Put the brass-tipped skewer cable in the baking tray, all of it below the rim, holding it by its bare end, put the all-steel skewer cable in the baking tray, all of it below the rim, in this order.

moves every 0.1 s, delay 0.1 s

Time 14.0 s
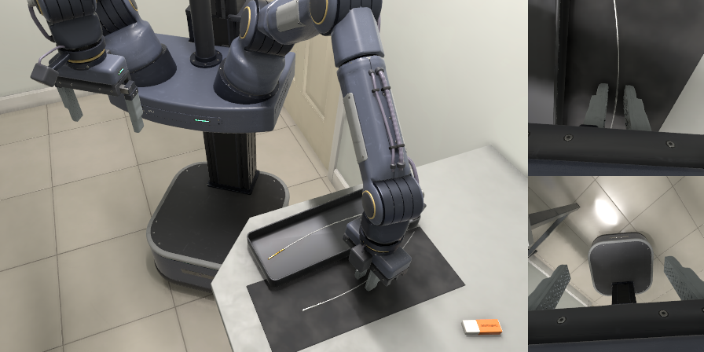C547 R429625402500600500403500526110e392548469 L545682355500600500554500416018e530576417

L500500501500500499497
hold
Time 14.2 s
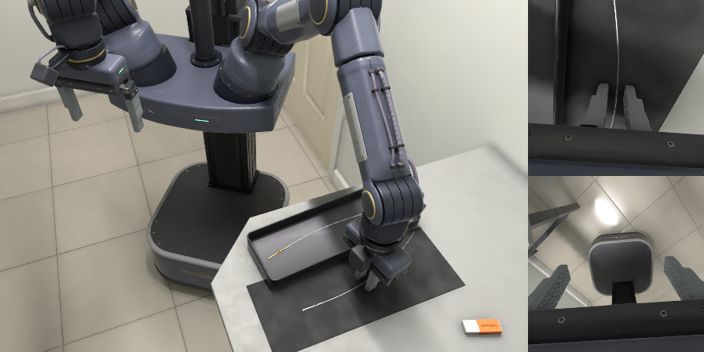C547 R429625402500600500403500526110e392548469 L546682355500600500554500416015e530577417

L499500502500500500497
hold
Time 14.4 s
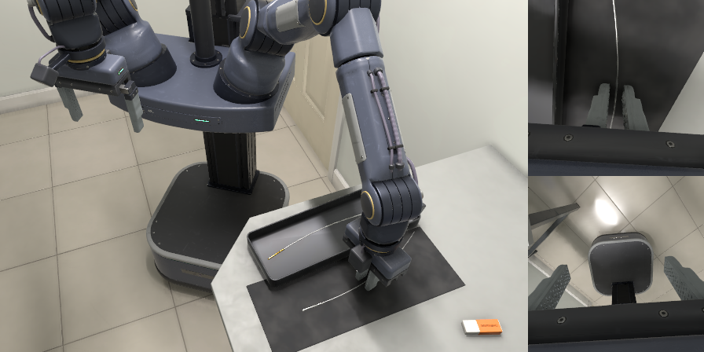C547 R429625402500600500403500526110e392548469 L545682355500600500554500416012e530577416

L500500501500500500497
hold
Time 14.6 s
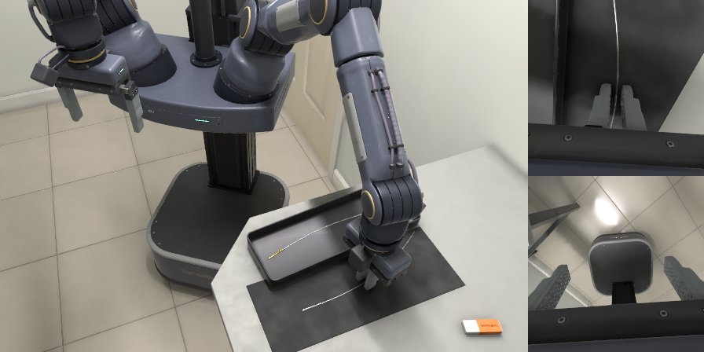C547 R429625402500600500403500526110e392548469 L545682355500600500554500416008e530576417

L500500501500500500497
hold
